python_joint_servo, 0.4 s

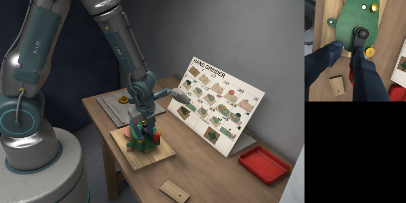R joints 35 21 137 43 17 39, 384 -189 132, 24 8 -97, 88 -44 18, 27. Torso joints 257. Base. Camera -213 -674 759, 66 52 -54, 62 -78 1
arm.servo_j([0.617, 0.373, 2.391, 0.756, 0.304, 0.679])
arm.gripper.move(0.027)
torso.move(0.257)
base.move(0.000, 0.000, 0.000)

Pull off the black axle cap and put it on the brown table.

arm.servo_j([0.564, 0.297, 2.381, 0.500, 0.343, 0.983])
